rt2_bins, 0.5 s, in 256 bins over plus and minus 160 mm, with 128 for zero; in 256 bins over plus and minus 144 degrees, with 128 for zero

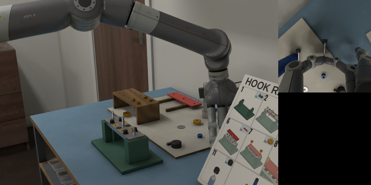R 785 -300 31, 9 -9 -99, -71 -71 0, 0, tips 0 -12 157, 30 102 173, 0 7 159, -30 109 170. Base. Camera -24 -1138 540, 49 82 -31, 85 -53 -5

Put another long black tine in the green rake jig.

0 79 159 139 129 131 128 255 128 127 128 128 135 124 128 129 129 128 133 125 128 128 128
